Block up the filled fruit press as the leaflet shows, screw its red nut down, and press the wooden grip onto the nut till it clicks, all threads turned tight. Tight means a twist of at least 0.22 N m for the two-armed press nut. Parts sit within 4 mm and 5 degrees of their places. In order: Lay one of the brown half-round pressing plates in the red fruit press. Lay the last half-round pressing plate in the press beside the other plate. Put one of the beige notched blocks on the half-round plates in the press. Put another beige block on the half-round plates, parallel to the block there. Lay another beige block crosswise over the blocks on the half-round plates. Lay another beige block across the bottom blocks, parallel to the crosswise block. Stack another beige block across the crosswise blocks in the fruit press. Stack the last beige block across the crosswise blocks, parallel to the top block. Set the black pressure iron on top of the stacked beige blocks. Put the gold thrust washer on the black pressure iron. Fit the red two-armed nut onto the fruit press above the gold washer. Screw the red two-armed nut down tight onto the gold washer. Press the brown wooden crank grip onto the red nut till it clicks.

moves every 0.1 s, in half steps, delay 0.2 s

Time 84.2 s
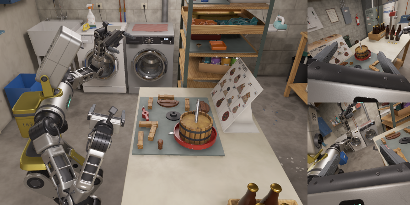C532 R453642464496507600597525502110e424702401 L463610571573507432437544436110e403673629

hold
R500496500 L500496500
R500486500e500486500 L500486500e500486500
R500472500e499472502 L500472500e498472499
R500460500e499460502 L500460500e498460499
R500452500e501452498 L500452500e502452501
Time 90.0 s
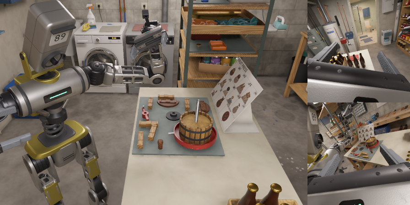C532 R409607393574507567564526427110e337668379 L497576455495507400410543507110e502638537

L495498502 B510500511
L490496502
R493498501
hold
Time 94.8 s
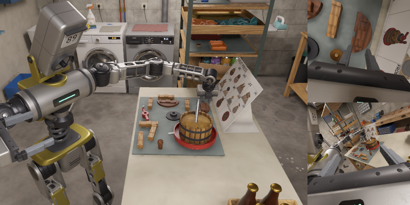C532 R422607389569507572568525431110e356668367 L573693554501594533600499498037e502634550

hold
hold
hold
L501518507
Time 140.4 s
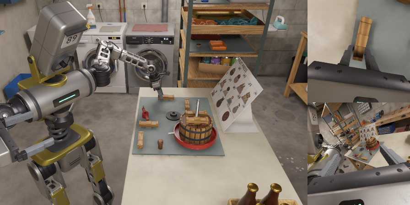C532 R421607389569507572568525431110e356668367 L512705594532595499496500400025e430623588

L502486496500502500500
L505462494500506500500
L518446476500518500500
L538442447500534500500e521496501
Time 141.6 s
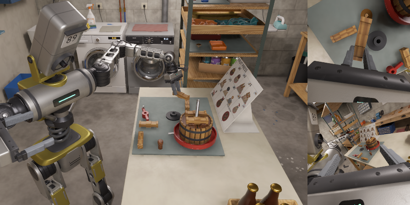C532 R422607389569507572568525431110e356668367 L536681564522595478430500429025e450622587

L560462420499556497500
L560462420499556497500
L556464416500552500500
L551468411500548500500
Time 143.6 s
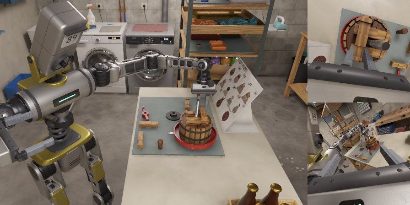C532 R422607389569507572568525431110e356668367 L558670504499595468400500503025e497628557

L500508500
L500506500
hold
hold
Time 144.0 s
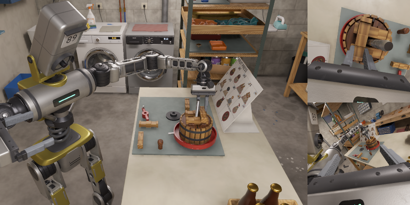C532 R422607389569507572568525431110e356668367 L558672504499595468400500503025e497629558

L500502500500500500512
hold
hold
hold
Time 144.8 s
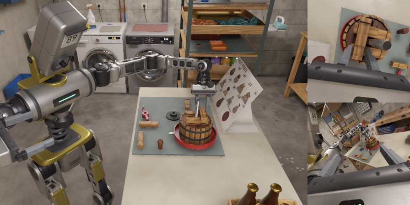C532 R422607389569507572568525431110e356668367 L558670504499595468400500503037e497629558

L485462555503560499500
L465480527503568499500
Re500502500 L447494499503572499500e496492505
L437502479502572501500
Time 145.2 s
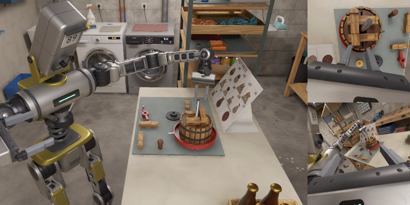C532 R422607389569507572568525431110e356668367 L556660513490595471406500535037e498627557

L431506467502572501500
L429508459501572498500
L427508454501572498500
L426508451500570500500
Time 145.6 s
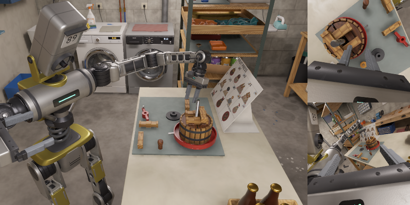C532 R422607389569507572568525431110e356668367 L542660508477596482439500580037e497626558

L427512449500570500500
L427518454500572500500
L429524459500572500500
L431530463500570500500
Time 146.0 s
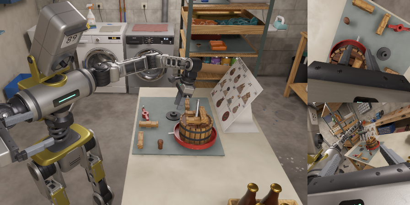C532 R422607389569507572568525431110e356668367 L525663498472596497490500600037e498627556

L434540466500570500500
L437546470498570499500e513506477
L436550472498570499500e513504477
L438552472498570499500e515516469
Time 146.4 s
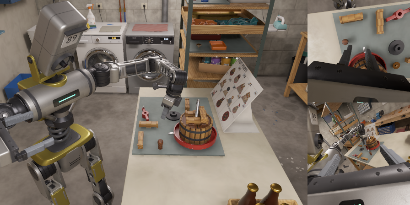C532 R422607389569507572568525431110e356668367 L510671490476596512544500590037e501629552

L440558473498572499500e516524468
L441560476498572499500e515522463
L444560478498568499500
L448556479498562499500
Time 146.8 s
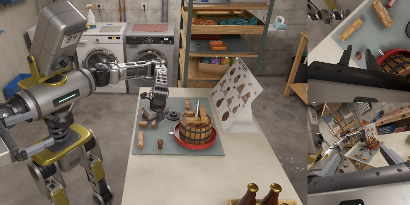C532 R422607389569507572568525431110e356668367 L496683484487597522585500553037e504632545

L454548480497554501500
L465536485497542501500
L477522491498526499500
L491508496500510500500
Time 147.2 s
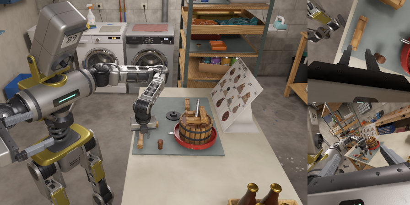C532 R422607389569507572568525431110e356668367 L485695479498597524600500507037e507639535

hold
L500500500
hold
L500506504500500500500
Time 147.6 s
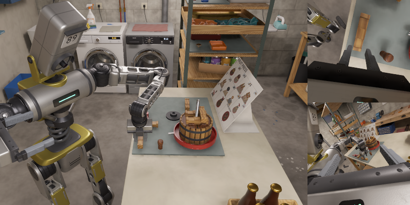C532 R422607389569507572568525431110e356668367 L483696479499597524600500502037e508640533

L498518513500502500500
L496528518
L497530516500502500500
L498526513
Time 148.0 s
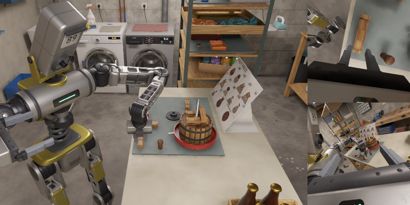C532 R422607389569507572568525431110e356668367 L483699480500597524600500502037e507640534

L500522509
L500514504
L499506502
hold
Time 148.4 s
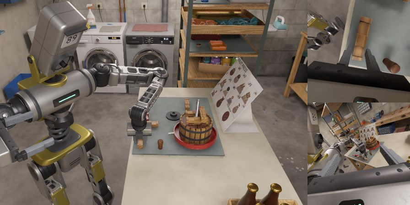C532 R422607389569507572568525431110e356668367 L483704483500597524600500501037e506642537

hold
L500500500500500500463
hold
hold
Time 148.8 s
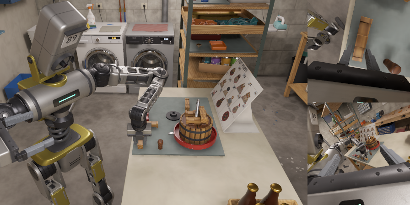C532 R422607389569507572568525431110e356668367 L483705483500597524600500501037e506642537

hold
L501496498
L503474499500494500500
L504450495500484500500
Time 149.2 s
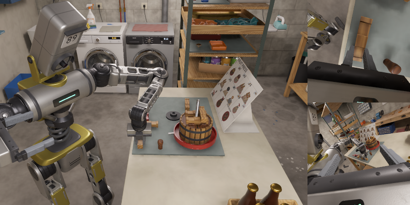C532 R422607389569507572568525431110e356668367 L483705483500597524600500501025e506642537

L509434491500462500500
L516428485500442500500
L519432483500432500500
L520438485502430501500e502470505
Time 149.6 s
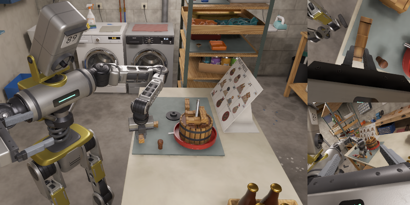C532 R421607389569507572568525431110e356668367 L484693481495597523598500522025e506639538

L526444492502430501500
L530452497500430500500
L536462504500430500500
L540468508500430500500
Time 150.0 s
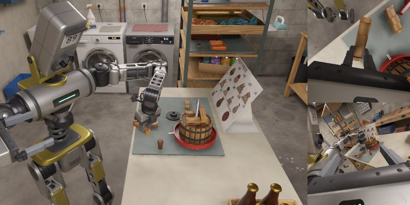C532 R421607389569507572568525431110e356668367 L490679479482597517568500574025e506632541

L544474514500430500500
L549478519500430500500
L551482522500430500500
L554484526501430498500
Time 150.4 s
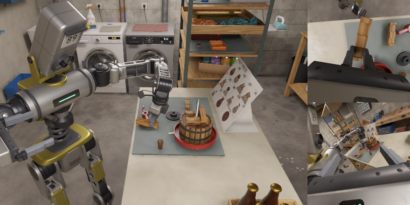C532 R421607389569507572568525431110e356668367 L499673481476597506526500597025e503630547

L555488529501430498500
L559490530500430500500
L560492531500430500500
L562494532501430498500
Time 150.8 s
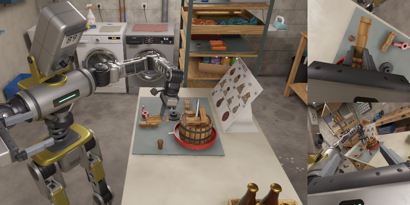C532 R421607389569507572568525431110e356668367 L511670487477597493472500596025e498629556

L561494534501430498500
L561492534500430500500
L564492533500430500500
L563494535501432498500
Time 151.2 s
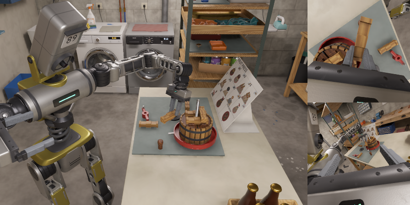C532 R421607389569507572568525431110e356668367 L526668495484597481422500562025e493627563

L560498533501436498500
L555500529498442499500
L545506522498456499500
L533512514501470498500
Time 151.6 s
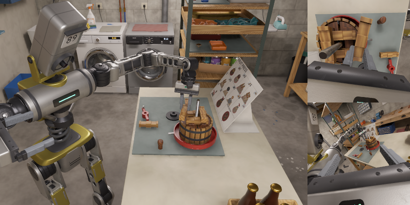C532 R421607389569507572568525431110e356668367 L538667501494597476403500523025e492627565

L519510507
L505504503500496500500
L500502500
hold
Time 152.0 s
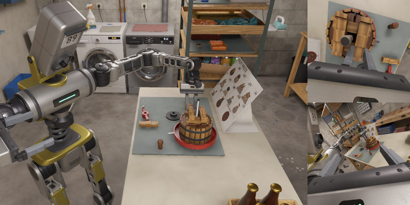C532 R422607389569507572568525431110e356668367 L545669504499597476400500504025e491627565

hold
hold
L499502497
L499506497500498500500
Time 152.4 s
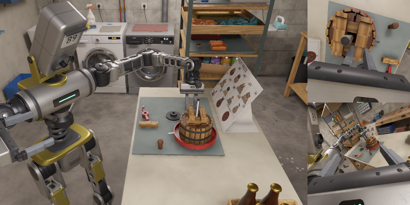C532 R422607389569507572568525431110e356668367 L544669504499597476400500504025e491627565

L498508499
L500508500
L500510500
L500510500
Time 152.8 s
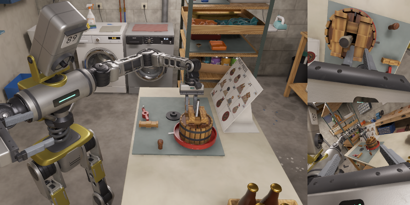C532 R422607389569507572568525431110e356668367 L544671504500597476400500503025e491627565

hold
hold
L500502500500500500512
hold
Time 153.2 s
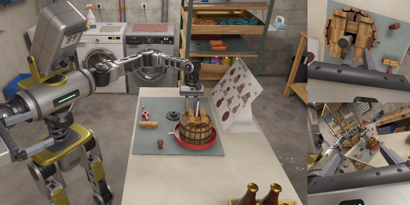C532 R421607389569507572568525431110e356668367 L544672504499597475400500503025e491627565

hold
hold
L500496500
L501476503
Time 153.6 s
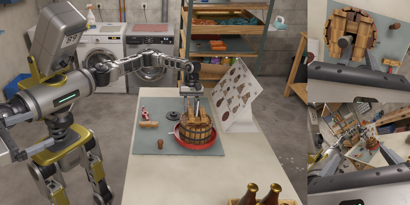C532 R422607389569507572568525431110e356668367 L544672504499597476400500503037e491627565

L495458506500504500500
L465464517500526500500
L434480526500550500500
L416500533500562500500
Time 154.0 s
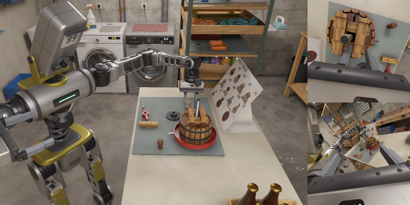C532 R422607389569507572568525431110e356668367 L543666505499597475400500507037e491627565

L412516531500564500500e457494539
L415526530501566503500e457498535
L417532529501568503500e459496529
L425542526500568500500e461494526
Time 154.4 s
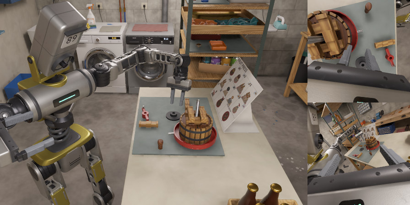C532 R421607389569507572568525431110e356668367 L525667512489597479414501551037e482625573

L435552524500566500500e468498520
L447562523501566503500
L456568519501566503500
L465568517500560500500
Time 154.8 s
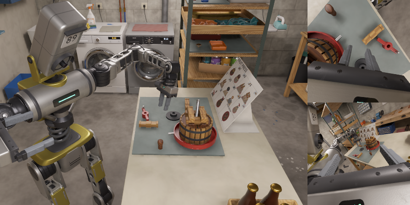C532 R421607389569507572568525431110e356668367 L509678518480597488450500587037e474624579

L473566514500554500500
L482556509500542500500
L488540506500530500500
L494520504500516500500
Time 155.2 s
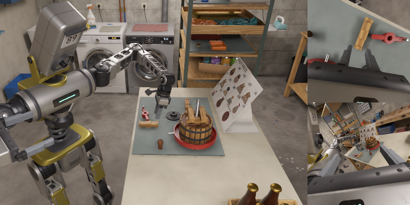C532 R421607389569507572568525431110e356668367 L502692521476597498492500600037e473624579

L497506501500506500500
hold
hold
L494520499
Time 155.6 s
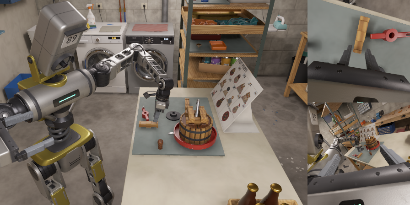C532 R421607389569507572568525431110e356668367 L501696522476597501503500600037e474624578

L487538500
L488540501
L493530501
L496518500
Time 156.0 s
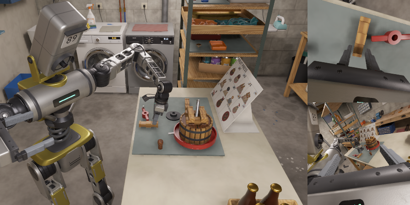C532 R422607389569507572568525431110e356668367 L499702522476597501503500600037e475624578

hold
hold
hold
L500498500500500500463
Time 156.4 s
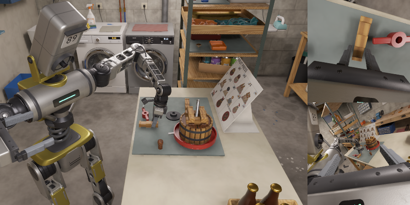C532 R422607389569507572568525431110e356668367 L498705522476597501503500600037e476624577

hold
hold
hold
L500486500500498500500
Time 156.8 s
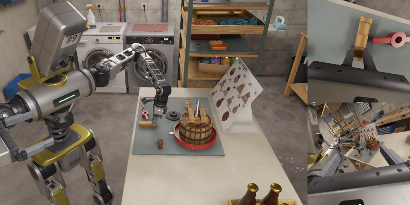C532 R422607389569507572568525431110e356668367 L498705522476597501503500600025e476624577

L500460500500492500500
L501438498500474500500e472502517
L500424496500448500500e462500519
L500418496500434500500
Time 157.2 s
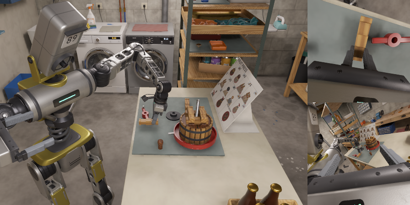C532 R422607389569507572568526431110e356668367 L499697522476597499493500600025e472623579

L500420496499430502500
L503424495499428502500
L504428495500428500500
L508432493500428500500e476502508
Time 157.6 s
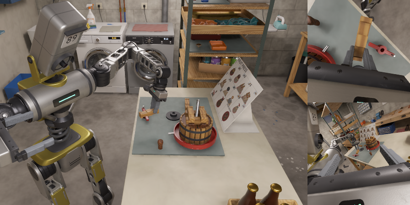C532 R421607389569507572568525431110e356668367 L499679520480597486444500583025e464622583

L514440489499428502500e489506504
L521452484499430502500
L530462479500430500500
L536470475500428500500
